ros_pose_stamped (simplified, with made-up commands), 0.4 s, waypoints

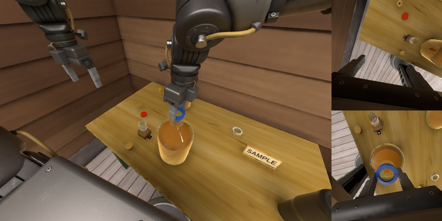R 396 92 1055, 1 5 -100, 97 -26 0, 52. L 367 450 1116, 0 0 -100, 0 -100 0, 110. Base. Camera 126 30 1328, 66 26 -70, 37 -93 0
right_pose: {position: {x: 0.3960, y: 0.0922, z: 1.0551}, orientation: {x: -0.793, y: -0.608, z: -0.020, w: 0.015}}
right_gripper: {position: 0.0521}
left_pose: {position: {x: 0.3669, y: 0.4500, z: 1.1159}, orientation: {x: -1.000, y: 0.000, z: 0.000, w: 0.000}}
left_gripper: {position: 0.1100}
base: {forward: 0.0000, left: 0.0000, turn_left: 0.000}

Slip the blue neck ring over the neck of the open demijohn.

right_pose: {position: {x: 0.3959, y: 0.0918, z: 1.0273}, orientation: {x: -0.794, y: -0.608, z: -0.003, w: 0.000}}
right_gripper: {position: 0.0422}
left_pose: {position: {x: 0.3667, y: 0.4507, z: 1.1156}, orientation: {x: -1.000, y: 0.000, z: 0.000, w: 0.000}}
base: {forward: 0.0001, left: 0.0000, turn_left: 0.000}
